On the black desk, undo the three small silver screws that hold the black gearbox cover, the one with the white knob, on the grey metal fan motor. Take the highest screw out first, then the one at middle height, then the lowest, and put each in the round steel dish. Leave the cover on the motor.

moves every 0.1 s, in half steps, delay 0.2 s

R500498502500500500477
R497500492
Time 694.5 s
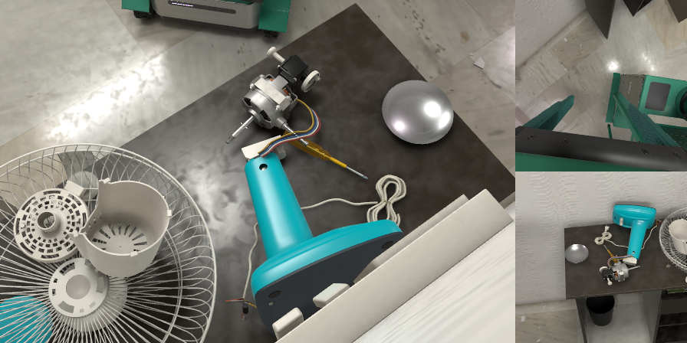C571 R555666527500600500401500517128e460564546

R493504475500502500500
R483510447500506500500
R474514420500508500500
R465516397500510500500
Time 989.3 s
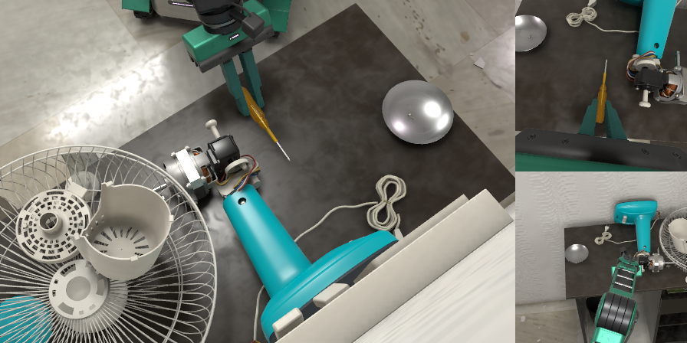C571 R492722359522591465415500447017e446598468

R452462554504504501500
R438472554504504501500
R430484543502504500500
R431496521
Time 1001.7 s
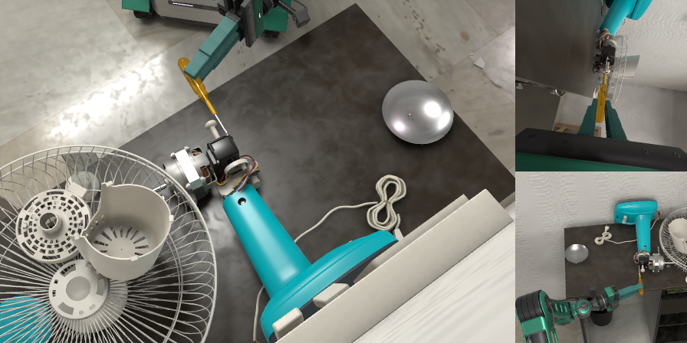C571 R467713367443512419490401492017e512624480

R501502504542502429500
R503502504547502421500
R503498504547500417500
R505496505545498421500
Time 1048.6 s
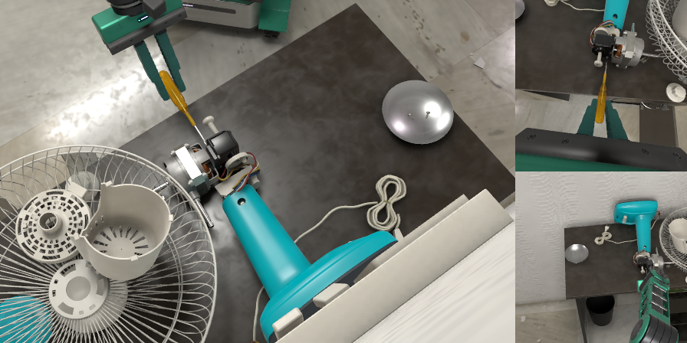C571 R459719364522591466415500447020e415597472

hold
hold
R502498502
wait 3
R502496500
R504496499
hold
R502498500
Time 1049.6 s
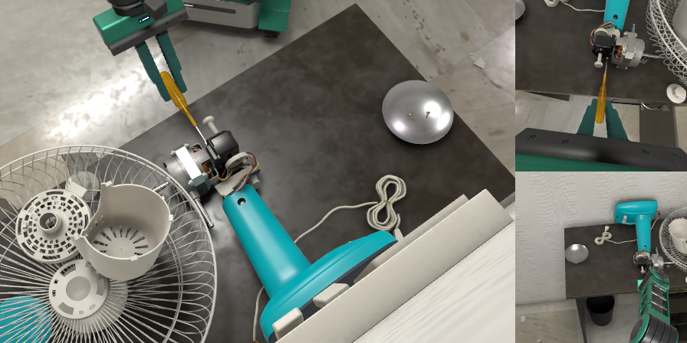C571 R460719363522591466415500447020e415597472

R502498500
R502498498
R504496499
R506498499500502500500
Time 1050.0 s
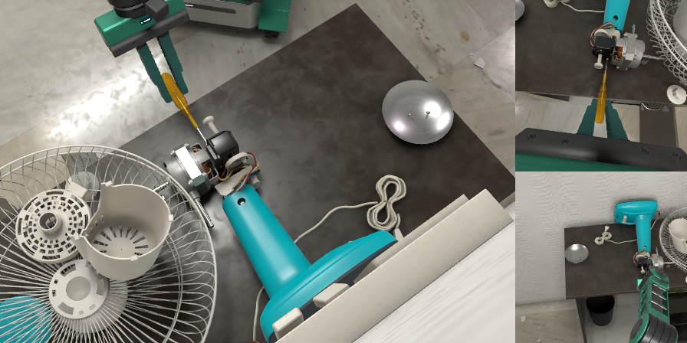C571 R460719363522591466415500447020e416597471

R508498499500504502500
R506498501500504500500
R506498501502504500500
R506498499502504500500
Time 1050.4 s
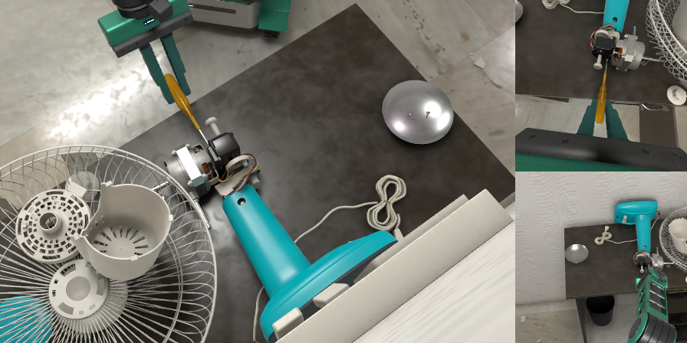C571 R462719362521591465414500449020e417597471

R506498499500504500500
R504498499500504500500
hold
hold
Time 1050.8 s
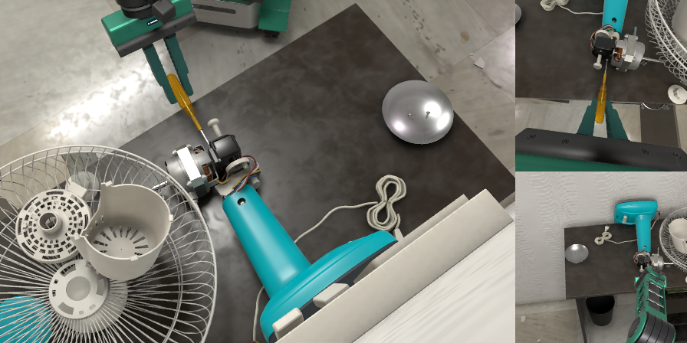C571 R463719362520591465413500450020e418598471

hold
R504498499500504500500
R506498499
R506498499
R506498497
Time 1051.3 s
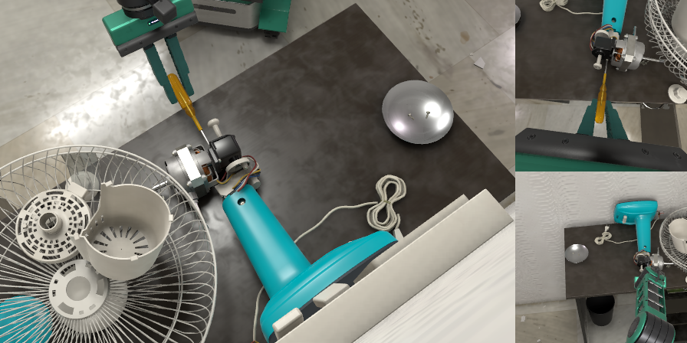C571 R463719362520592465412501452020e418597470

hold
hold
hold
hold
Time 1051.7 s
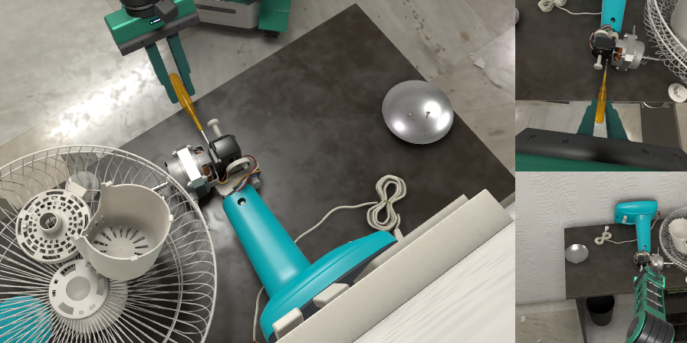C571 R463719362519592465412500453020e419597470

R506498497492502515500
R506496497484502530500
R506496499476502547500e593506480
R502496498470498559500
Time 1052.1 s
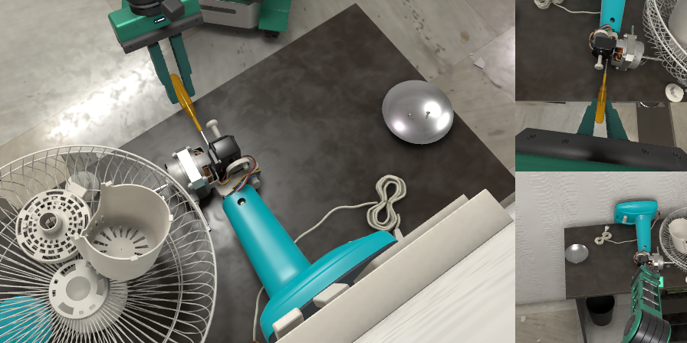C571 R463719362512591461411492454020e421597471

R502496498465498568500
R502494498467496568500
R502494498467496570500
R502494498467496570500
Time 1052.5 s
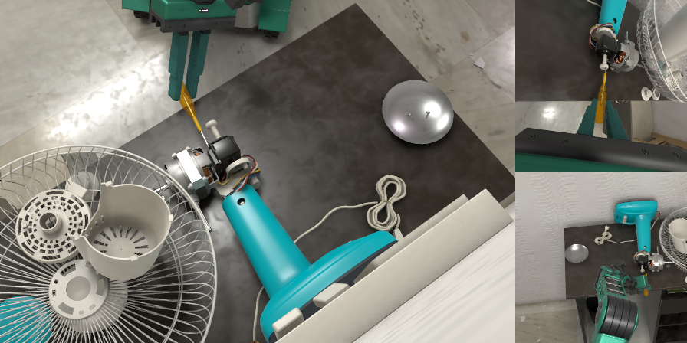C571 R463719362475577442424447463020e444595470

R504494499464496572500
R504494499467498566500
R504494499474496557500
R504494499480496544500e591610486
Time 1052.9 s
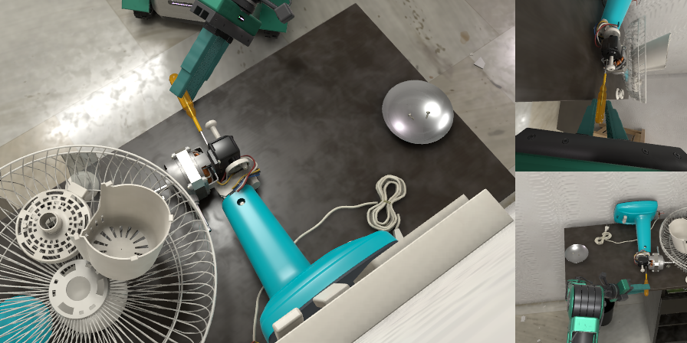C571 R463718361443535426465408484020e482618462

R504494499489496525500e555570493
hold
hold
hold
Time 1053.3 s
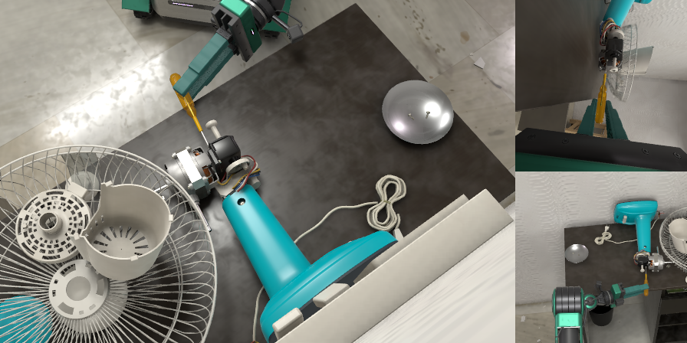C571 R462718361438516423484402492020e494630462

R498496502500496500500e499514494
R492498503500494498500e498502498
R491498505508496483500e479466505
R493500507519498466500e433428503
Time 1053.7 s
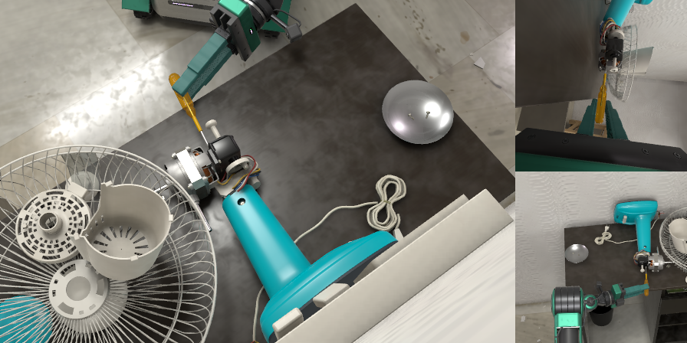C571 R462718361440517422484402492020e495629463

R497500508531500446500e378390508
R499500504537500430500
R503496504543500421500
R505498505543498419500
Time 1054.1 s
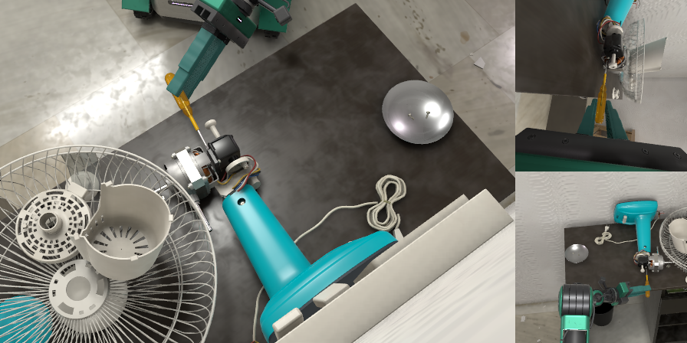C571 R461719362448544427458412478020e483614466

R506498503543498421500
R506496503543498421500
R504494503543498419500
R503494504541498421500
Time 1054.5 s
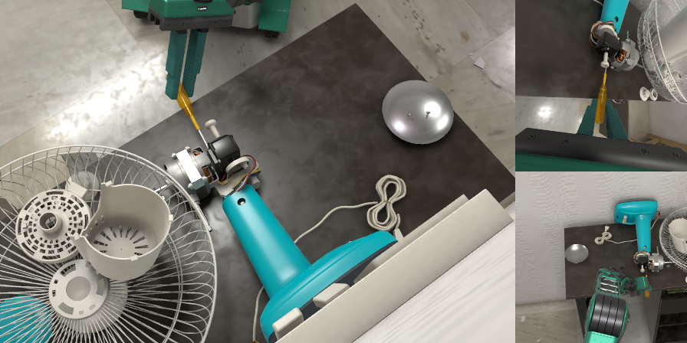C571 R462720362491586450417466456020e442592474

R499496504541498421500
R499496504539498420500e327624435
R500494502538498424500e333656434
R498496502536500428500
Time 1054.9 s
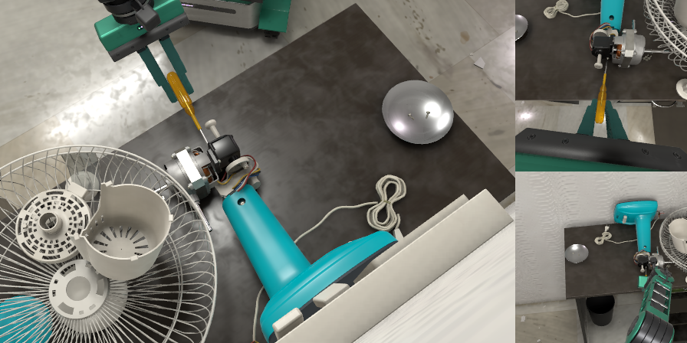C571 R463719363541588477415527455020e410603468

R499496504533500434500
R497496504533500436500
R499498504532500438500
R499498504530500439500
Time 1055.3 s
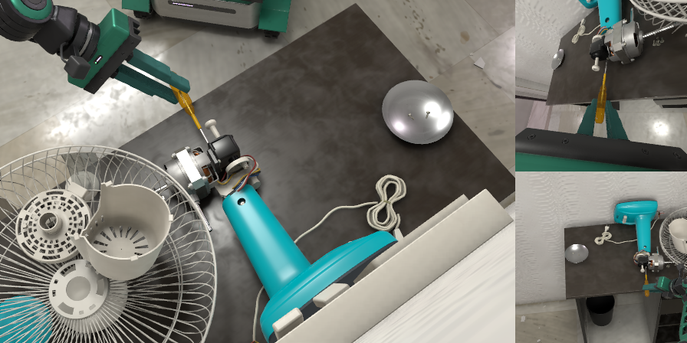C571 R463718363577563497439573467020e383634460

R499498504528500443500
R497500504527502447500
R499500504524500457500
R500498502513500476500
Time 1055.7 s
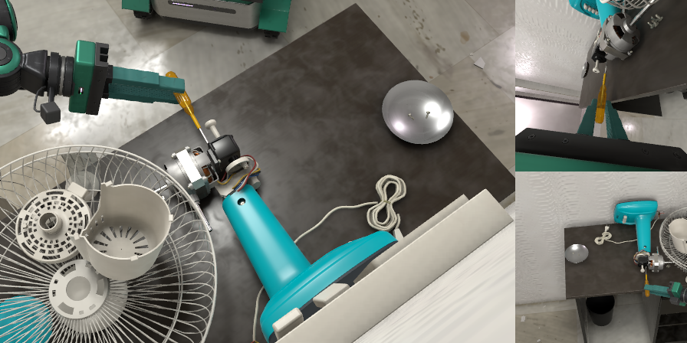C571 R463718363595532506470594484020e374662457

R504500501
R504496501
R502498500
R502496500
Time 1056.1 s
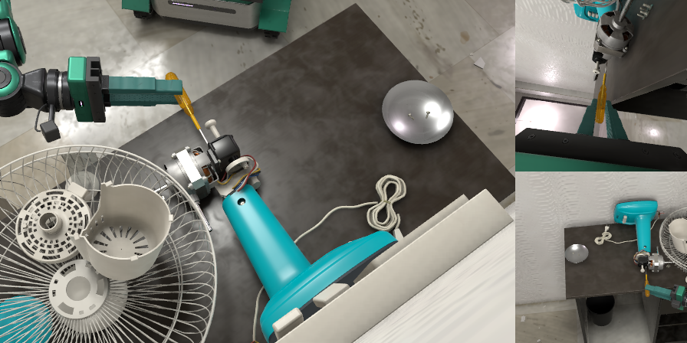C571 R463718363598516508484598492020e373681457

hold
hold
hold
R499498504
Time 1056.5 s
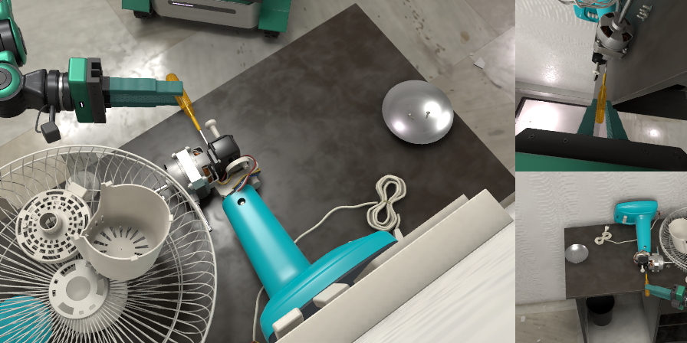C571 R463718363598516507484598492020e374681457

R500498502500498500500
hold
R502496500
R504496499
R506496497
hold
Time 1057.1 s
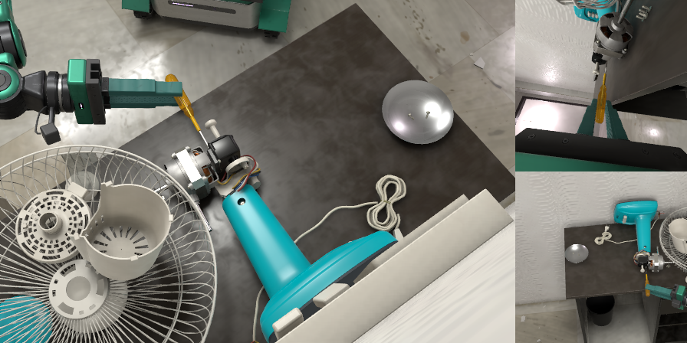C571 R463718362598516508484598492020e374682456

hold
hold
R506498499494502513500
R506498497484502528500
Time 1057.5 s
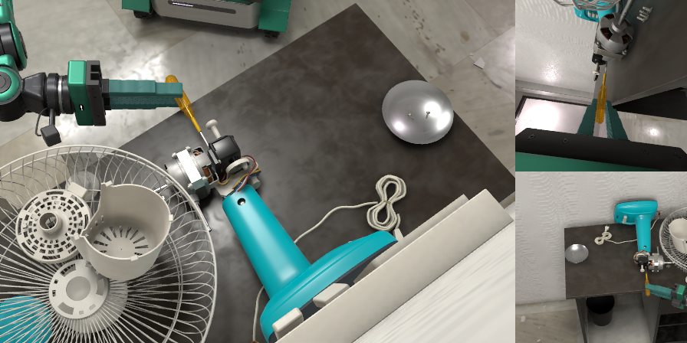C571 R463718362598516509485598491020e375682455

R506496497478502544500
R507496495473502551500
R505498495468502556500
R505498495466500560500
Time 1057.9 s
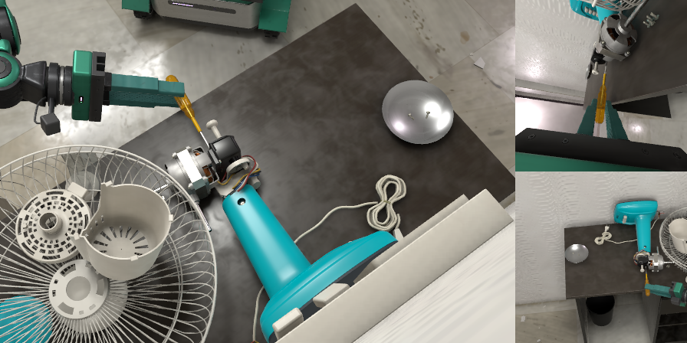C571 R464718362592538505464591481020e377657456

R505498495466500562500e594354506
R503498494465500566500e613358513
R503498494463500566500e631372515
R503496494463498568500
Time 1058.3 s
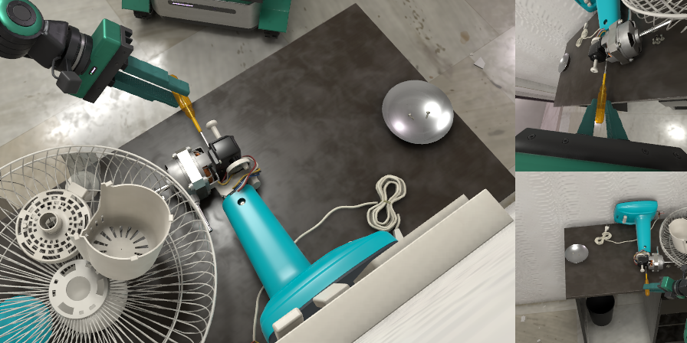C571 R464719362573569494434567465020e388629460

R501496494463498568500
R501494494461498569500
R501494494461498569500
R503494494463498568500
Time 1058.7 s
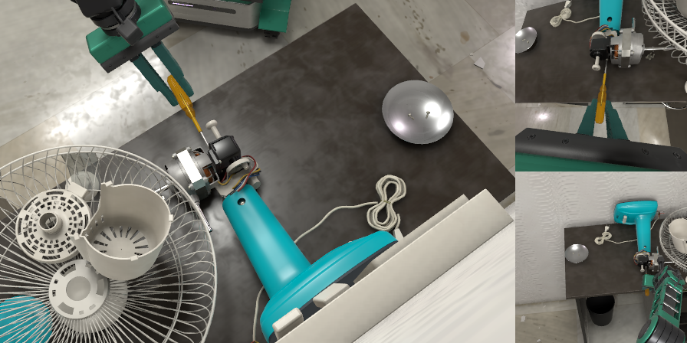C571 R463719362533590474413519454020e416601468

R501494494463498568500
R501494494463496568500e626536474
R503492496463496568500e628560462
R503492496463496568500
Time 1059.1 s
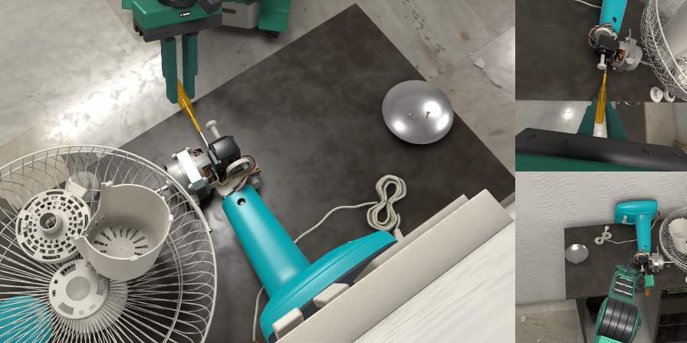C571 R462719361483583446420457458020e451593473

R504492497465498570500
R503494496465498570500
R504494497465496566500
R504494497473496553500e612634474
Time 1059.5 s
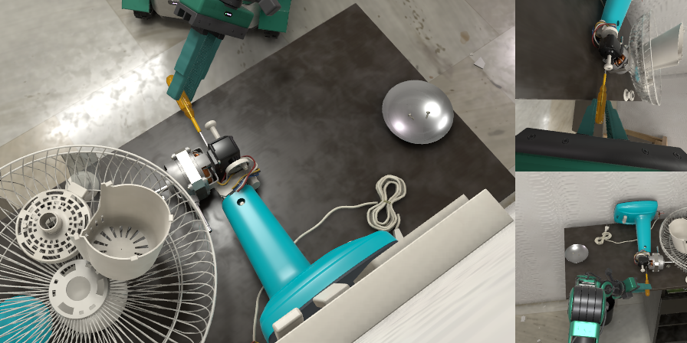C571 R462719361454555430447420472020e473604469

R506494497481496538500e586606489
R506494499e545566492
R506494497497496508500
R506496497500496502500
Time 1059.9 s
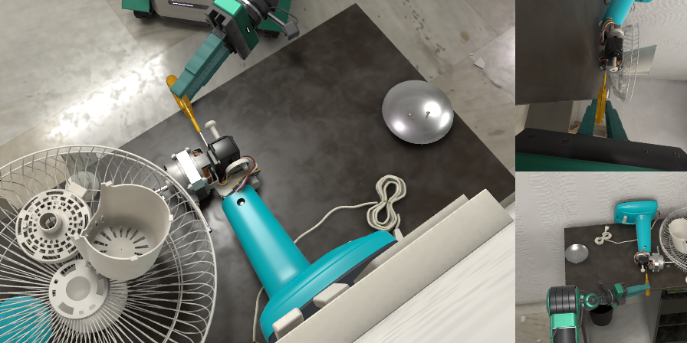C571 R462718361439517423483402492019e499629466

hold
R504498499
R500498502e501516492
R495498505503494496500e494500497
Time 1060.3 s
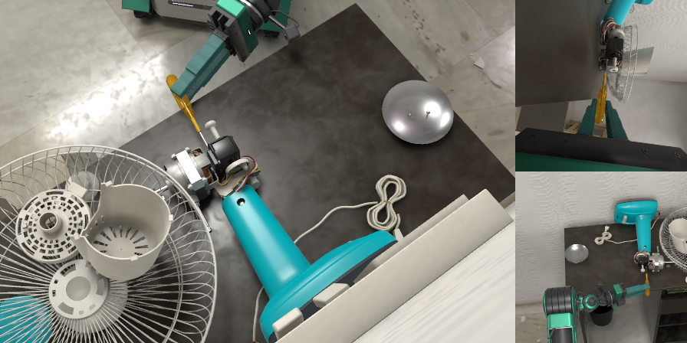C571 R462718361439516423484402491019e499629466

R495498507511496481500e466460500
R495498507521498460500
R497498506532500444500
R501500504537500432500
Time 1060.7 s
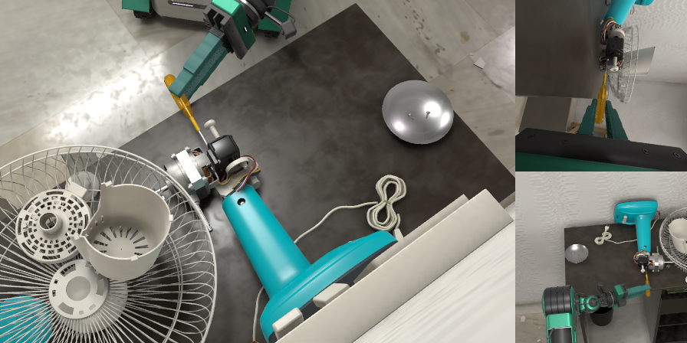C571 R461718361442522422479403488019e497624467

R503498504542500425500
R505498505545500421500
R506496503543498421500
R504496503543498421500
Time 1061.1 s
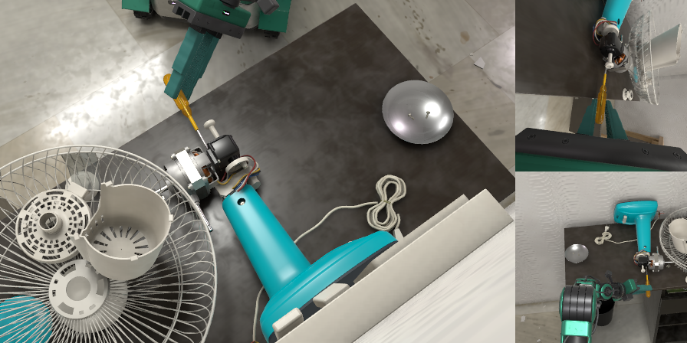C571 R460719362461563433439427468019e470599473

R504494503543498419500
R503496504543498419500
R501496504540498423500
R499496504538498424500
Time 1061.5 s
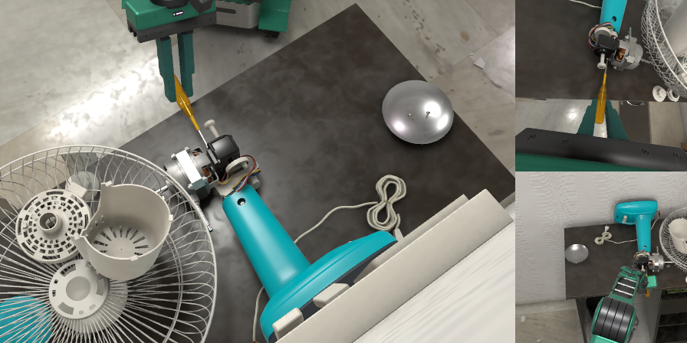C571 R462719362511591461412490453019e432593473

R499496504538498426500
R496498503535500430500
R496498503533500436500
R497496504530500439500
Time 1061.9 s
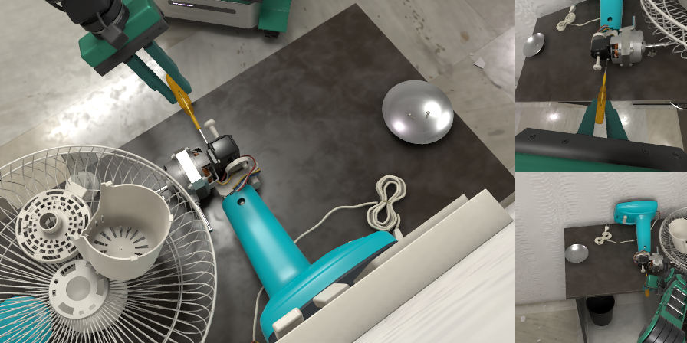C571 R463718363552584484420541457019e407608465

R500498502530500441500
R500500502530500441500
R501500504530500443500
R499500506527500449500
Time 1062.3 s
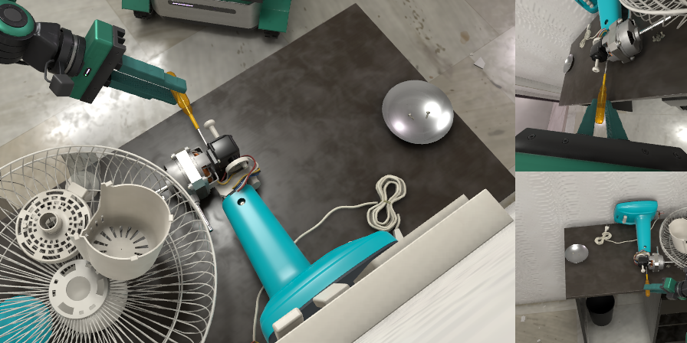C571 R463718363583556500446579471019e383641457

R499500504526500453500
R501500504516502470500
R504502503508500485500
R504496503
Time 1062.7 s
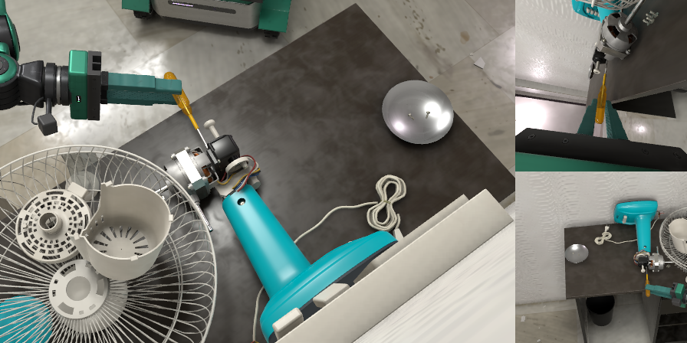C571 R462718363598519508482598490019e375681455

R504500501500500500500
hold
hold
hold
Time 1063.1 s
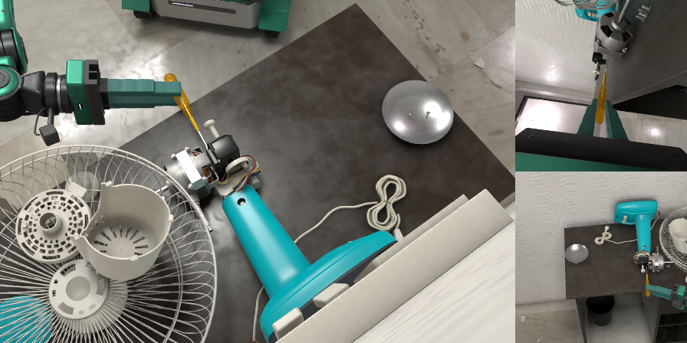C571 R463718362598515509485599492019e376683455

R500496502500498500500
R498496502500496500500
R500498500500496500500
hold
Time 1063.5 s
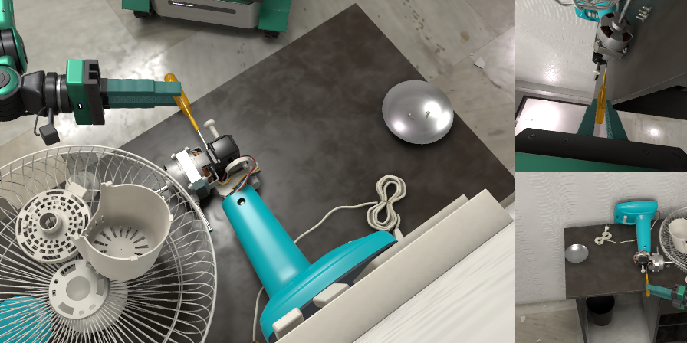C571 R463718362598516510485599492019e378684454

R506496499
R506496497
hold
R504496499
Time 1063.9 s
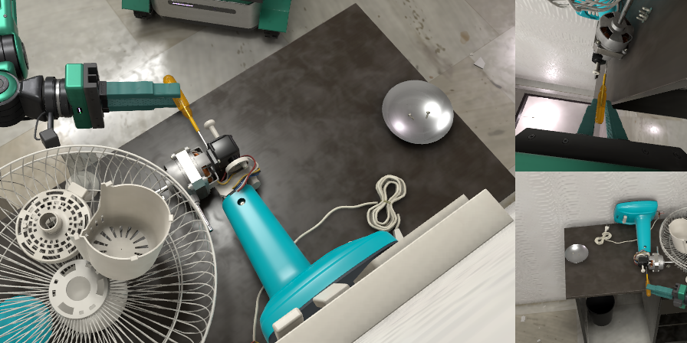C571 R463718362598516512485599491019e380685453

hold
hold
R506496499492504513500
R508498497484504528500
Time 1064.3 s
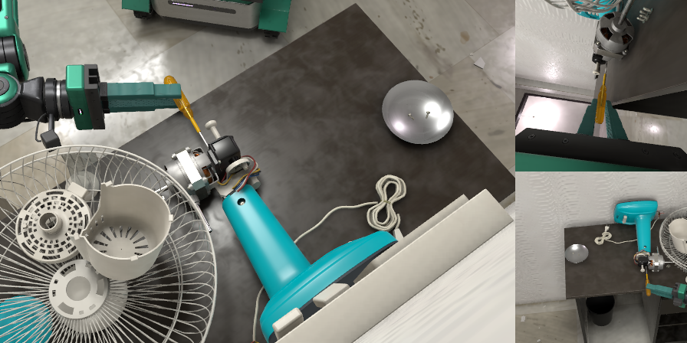C571 R463718361598516512485599491019e380685453

R508496497476504543500
R507498495471502551500
R505496495471502555500
R505496495468502556500e572348501
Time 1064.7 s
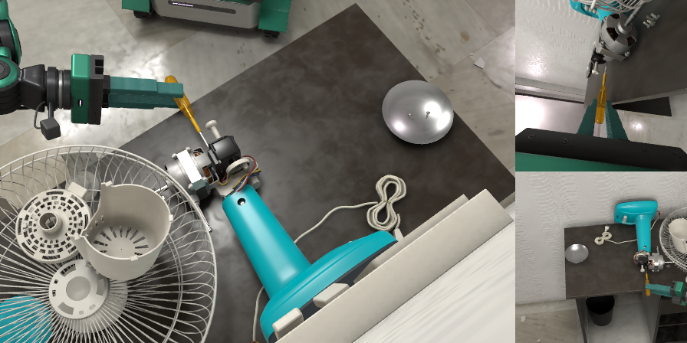C571 R463718362594533509469593483019e379668453

R505498495468502556500
R505498495466502560500
R503498494464500562500
R501496494463500564500
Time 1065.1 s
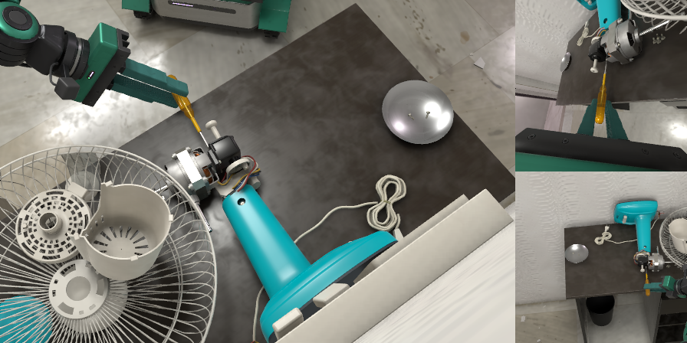C571 R463719362574567498436569466019e391631457

R501496492463500568500
R501496492461500569500
R501494492461500567500
R501492492461500567500
